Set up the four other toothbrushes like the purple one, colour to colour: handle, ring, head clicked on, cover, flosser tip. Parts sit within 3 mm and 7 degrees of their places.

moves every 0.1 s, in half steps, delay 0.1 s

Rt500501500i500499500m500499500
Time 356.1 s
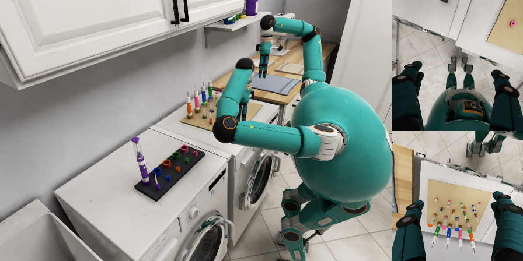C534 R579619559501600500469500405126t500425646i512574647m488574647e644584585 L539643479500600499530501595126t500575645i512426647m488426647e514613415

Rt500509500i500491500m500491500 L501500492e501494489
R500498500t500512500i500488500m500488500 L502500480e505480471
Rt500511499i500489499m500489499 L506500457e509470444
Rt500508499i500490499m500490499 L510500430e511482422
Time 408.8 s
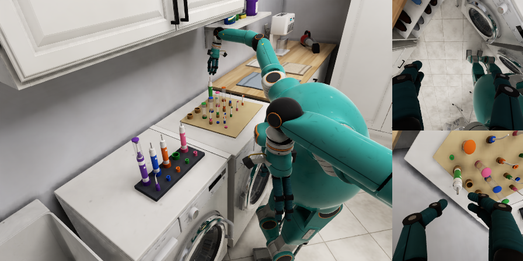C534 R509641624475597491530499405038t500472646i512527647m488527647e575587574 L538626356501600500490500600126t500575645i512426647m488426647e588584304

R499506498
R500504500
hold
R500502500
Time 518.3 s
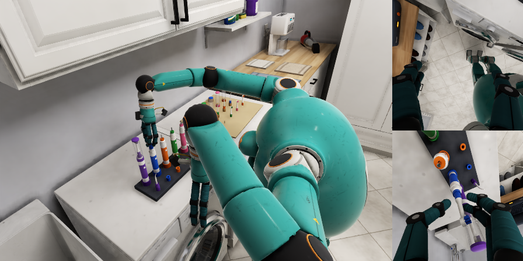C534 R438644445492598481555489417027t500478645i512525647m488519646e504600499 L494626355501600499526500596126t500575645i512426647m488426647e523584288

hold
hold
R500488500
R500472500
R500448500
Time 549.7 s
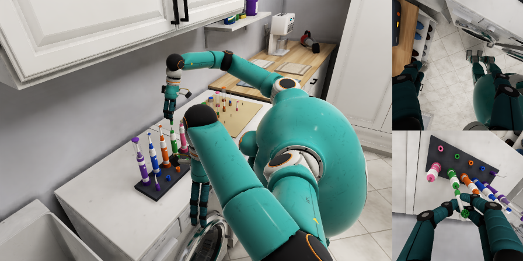C534 R459633474480597489482485403000t500494645i512512647m488502644e526593530 L494626355501600499526500596126t500575645i512426647m488426647e523584289

R500504500
hold
hold
hold
R499506498503502500500
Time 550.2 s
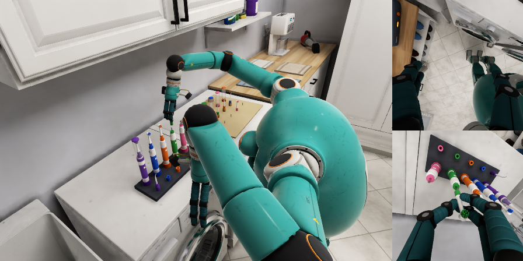C534 R459634474480597489482485403000t500494645i512512647m488502644e526593530 L494626355501600499526500596126t500575645i512426647m488426647e523584288

R496512495503504500500
R498514494503502500500
R497514497503502500500
R499514498
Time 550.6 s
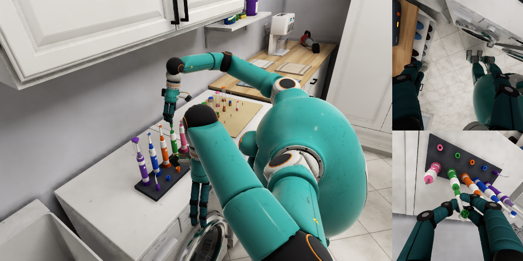C534 R458637473479597492480487403000t500494645i512512647m488502644e524594530 L494626355501600499526500596126t500575645i512426647m488426647e523584288

R500514500
R500514500
R500514500
hold
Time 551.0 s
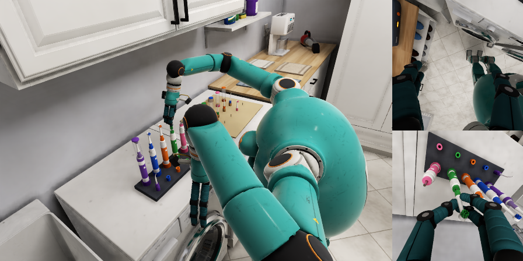C534 R458639473479597492480487403000t500494645i512512647m488502644e524595530 L494626355501600499526500596126t500575645i512426647m488426647e523584288

R501508502
hold
R500502500
R500502500
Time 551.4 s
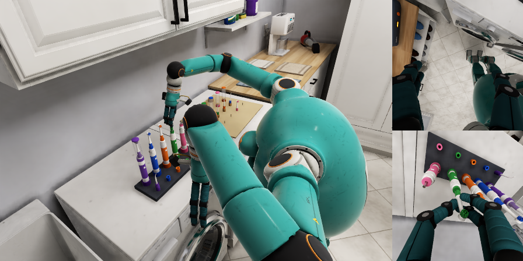C534 R458640473479597492480487403000t500494645i512512647m488502644e524595530 L494626355501600499526500596126t500575645i512426647m488426647e523584288

R500508500
R500514500
R500518500
R500522500
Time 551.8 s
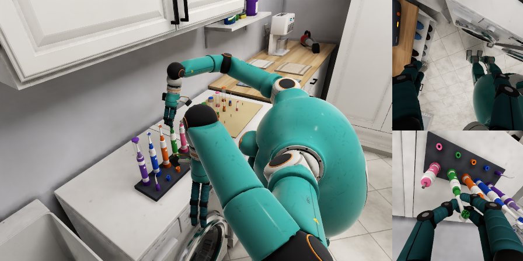C534 R458641473479597491480487403000t500494644i512512647m488502644e524596530 L494626355501600499526500596126t500575645i512426647m488426647e523584288

R500524503
R500524503
R501520502
hold
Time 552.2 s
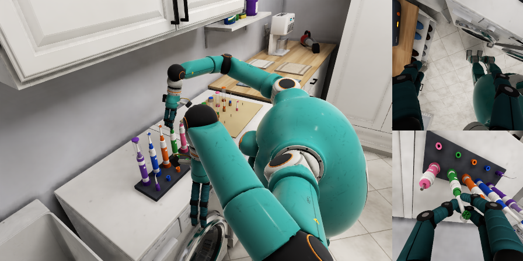C534 R458643473478597491480487403000t500495644i512513646m488502644e525597531 L494626355501600499526500596126t500575645i512426647m488426647e523584288

R498512501
R498506501
R501500502
R501494502
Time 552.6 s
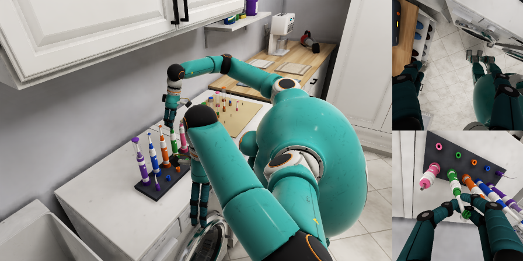C534 R458642473479597491480487403000t500495644i512513646m488502644e524597530 L494626355501600499526500596126t500575645i512426647m488426647e522584289

R500496500501498502500
R499500498501496502500
R500502500
R500504500
